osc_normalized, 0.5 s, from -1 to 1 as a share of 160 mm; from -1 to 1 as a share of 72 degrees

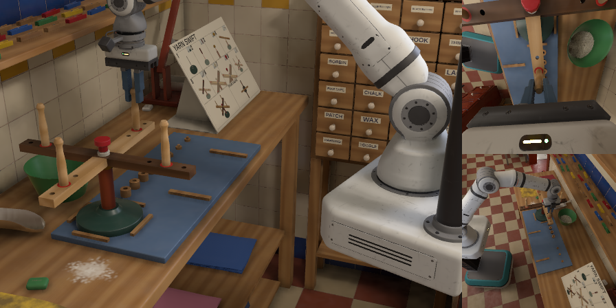R 659 208 1063, 1 0 -100, 95 30 0, 16. Base. Camera -372 1139 1539, 57 -71 -41, -78 -62 -1

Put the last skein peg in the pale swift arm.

[0.002, 0.000, -0.018, 0.000, 0.000, 0.000, 0.30, 0.000, 0.000, 0.000]
